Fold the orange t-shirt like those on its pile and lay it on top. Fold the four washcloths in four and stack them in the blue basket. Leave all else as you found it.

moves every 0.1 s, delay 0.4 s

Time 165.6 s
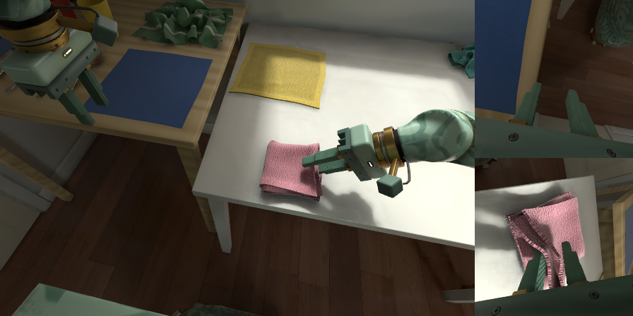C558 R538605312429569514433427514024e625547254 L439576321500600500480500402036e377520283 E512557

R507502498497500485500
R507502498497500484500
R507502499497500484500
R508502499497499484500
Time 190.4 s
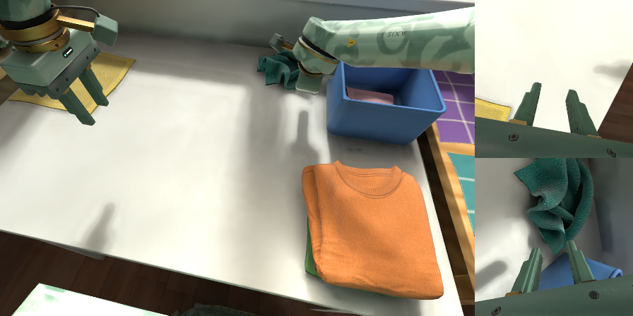C558 R547597374521577560526436572034e579528290 L439576321500600500480500402036e377520283 E512557

R505515511
R505519510
R505517510
R504513508
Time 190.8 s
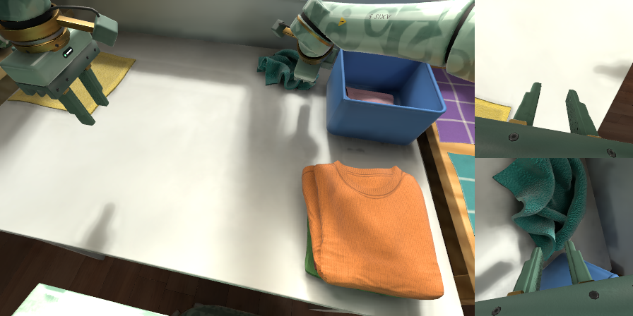C558 R549597379525581553535442573031e572532292 L439576321500600500480500402036e377520283 E512557

R502507504
hold
R500499500500500500500
hold
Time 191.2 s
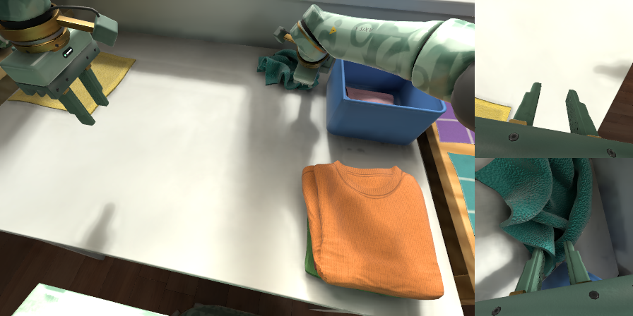C558 R551605384525582551537443573028e566540293 L439576321500600500480500402036e377520283 E512557

hold
R500499500500500500490
hold
R500500499
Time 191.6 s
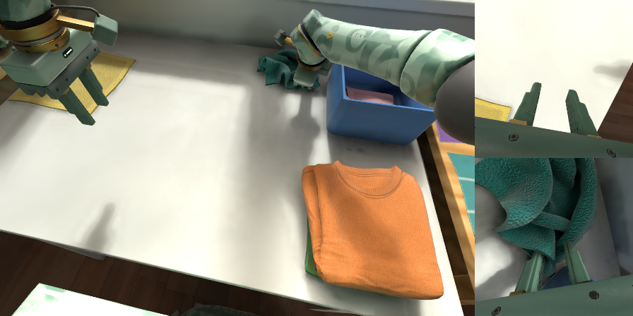C558 R552607385525582551537443573028e565542293 L439576321500600500480500402036e377520283 E512557

hold
hold
hold
hold
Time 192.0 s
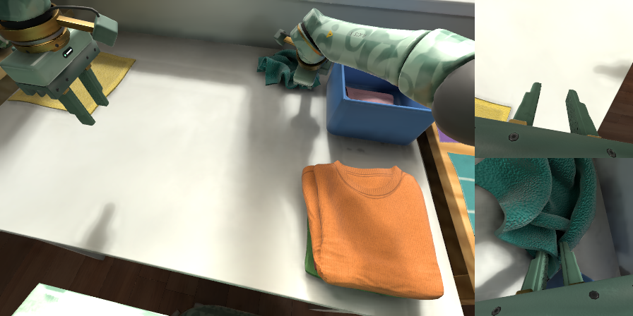C558 R552606385525582551537443573018e564542293 L439576321500600500480500402036e377520283 E512557

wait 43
R500499500500500500491
hold
hold
hold
R500499499500500500495
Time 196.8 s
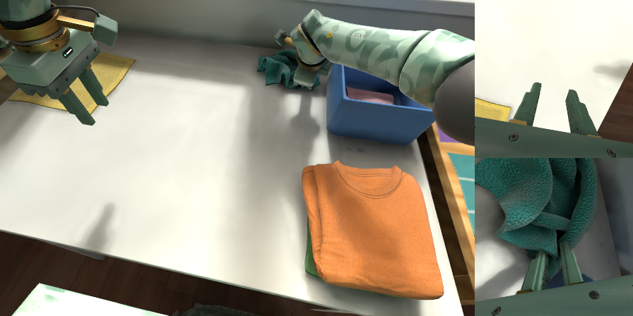C558 R552607385525582551537443573018e565542293 L439576321500600500480500402036e377520283 E512557

hold
hold
hold
hold
hold
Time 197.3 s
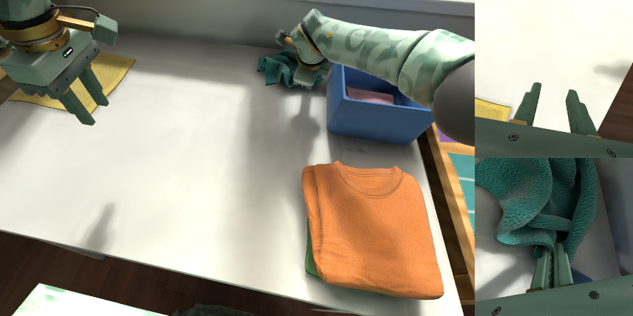C558 R551607385525582551537443574003e564542293 L439576321500600500480500402036e377520283 E512557

R496498493500498500500
R492497486499496500500
R489496480498494501500
R488496478497494502500
R486497475496494502500
R485498472496494501500
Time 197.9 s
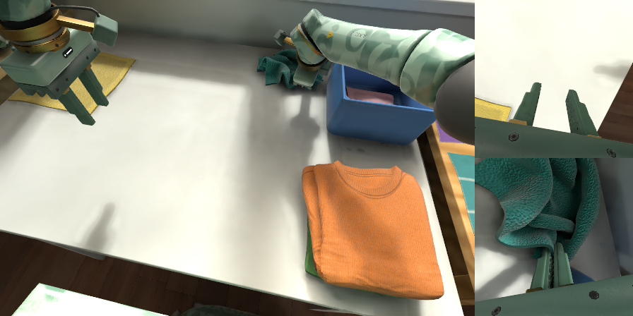C558 R551606384525582551536443574003e566541293 L439576321500600500480500402036e377520283 E512557

R484498470496495501500
R484499469496496501500
R483500468496496501500
R484500468496497501500
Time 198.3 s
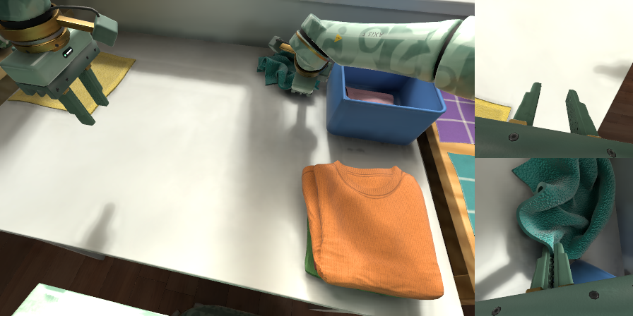C558 R546605376519584551530446579003e574535292 L439576321500600500480500402036e377520283 E512557

R484500467496497501500
R484499468496497501500
R485499469496497501500
R486500471496497501500
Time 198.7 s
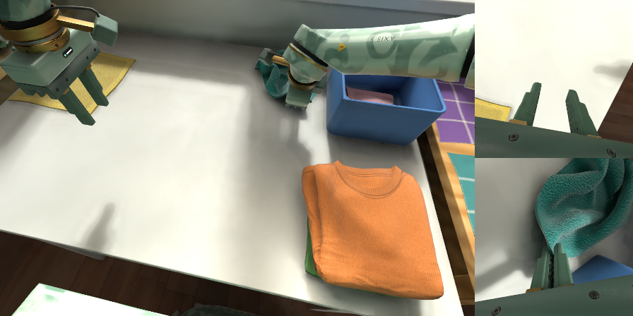C558 R539605363515587548525450583003e579530290 L439576321500600500480500402036e377520283 E512557

R487500473497497501500
R488499475497497501500
R490499478497497500500
R492500482498498500500
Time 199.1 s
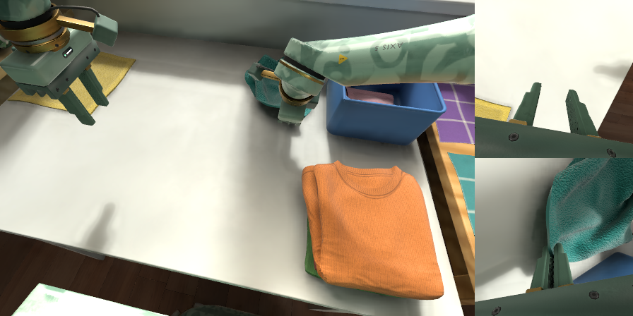C558 R532605349511589544522455586003e581527289 L439576321500600500480500402036e377520283 E512557

R495500490
R498499496
hold
hold
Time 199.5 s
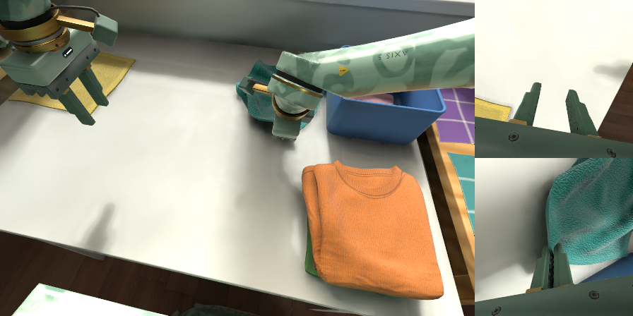C558 R527605339509591541519459589003e582525289 L439576321500600500480500402036e377520283 E512557

hold
hold
hold
R497490500498500501500
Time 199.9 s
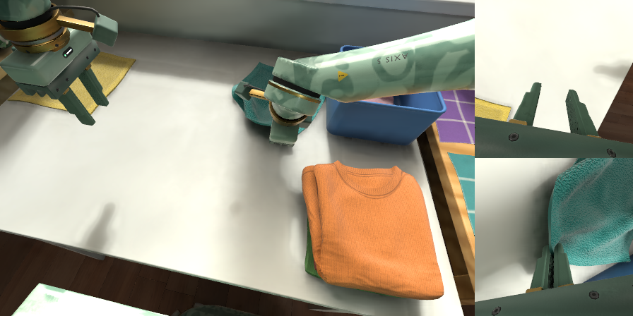C558 R526605337508591540518459589003e582525289 L439576321500600500480500402036e377520283 E512557

R494480501496500501500
R492472502494500501500
R491469502493500501500
R491465502493500501500
R491463501493500501500
R492460500493500501500
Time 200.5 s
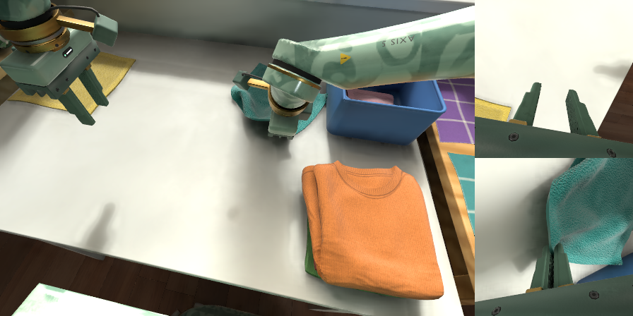C558 R524599337507593537519463591003e581523289 L439576321500600500480500402036e377520283 E512557

R493457499493500502500
R493455498493500502500
R493454496493500501500
R494454493494500501500
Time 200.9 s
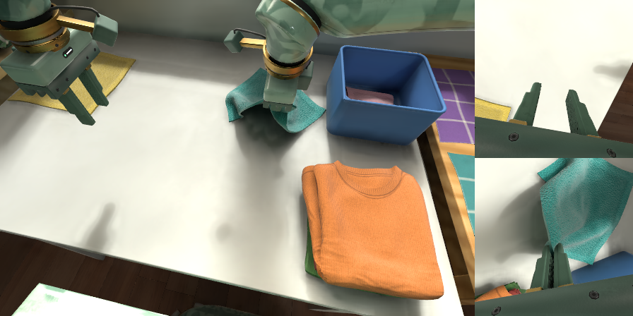C558 R520584338506596527519473594003e578515288 L439576321500600500480500402036e377520283 E512557

R495455491495500501500
R497456491495500501500
R498457490495500501500
R500459489496500500500
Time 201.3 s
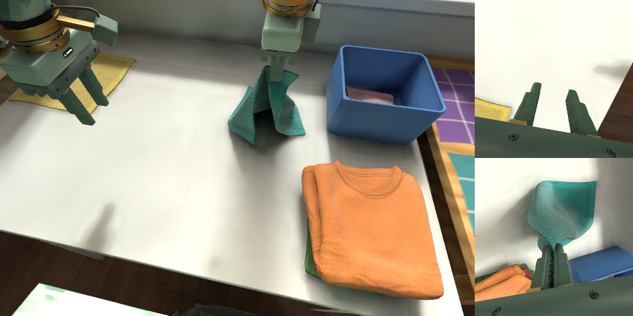C558 R517565336503599517520483597003e574506286 L439576321500600500480500402036e377520283 E512557

R502462488
R504466488499500500500
R505468488498500501500
R504473489
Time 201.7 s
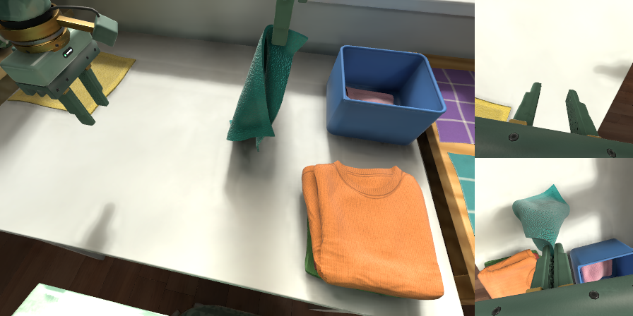C558 R516546332502599510520490598003e571497282 L439576321500600500480500402036e377520283 E512557

R503478490
R502487493
hold
hold
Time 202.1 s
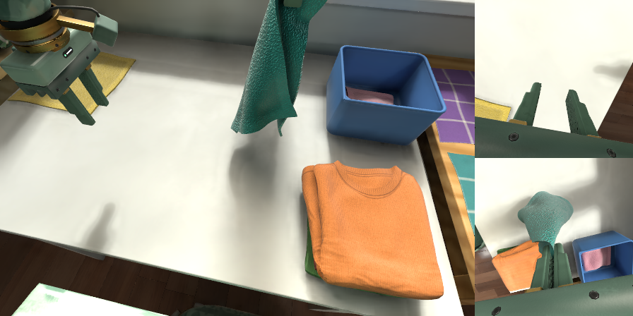C558 R518532327501600507520492598003e570489277 L439576321500600500480500402036e377520283 E512557

R500500500
hold
hold
hold
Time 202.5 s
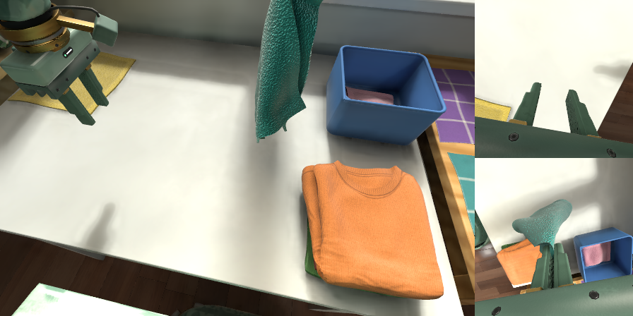C558 R518528325501600507520493598003e571486274 L439576321500600500480500402036e377520283 E512557

hold
hold
B500504500
B500513500
